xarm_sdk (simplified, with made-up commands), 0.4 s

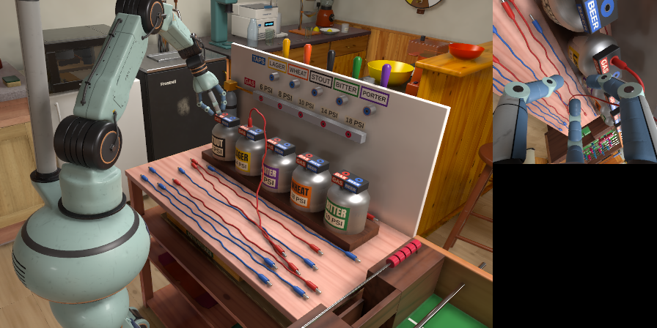R 548 253 278, 29 -25 -92, 53 -76 37, 35, tips 0 -25 146, 22 13 147, -22 13 147. Base. Camera -305 -945 844, 57 67 -47, 78 -63 3
arm.set_servo_cartesian([548.3, 252.7, 278.3, 158.0, -5.1, 36.7])
arm.set_gripper_position(210)
arm.move_thumb(0.0, -25.5, 146.4)
arm.move_index(22.0, 12.9, 146.5)
arm.move_middle(-22.1, 12.9, 146.7)
base.move(0.0, 0.0, 0.0)

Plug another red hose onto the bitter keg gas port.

arm.set_servo_cartesian([477.9, 268.4, 272.8, 174.1, -10.0, 27.7])
arm.move_thumb(0.0, -25.8, 146.5)
arm.move_index(21.9, 12.7, 146.6)
arm.move_middle(-21.9, 13.0, 146.7)
base.move(0.0, -0.1, 0.0)
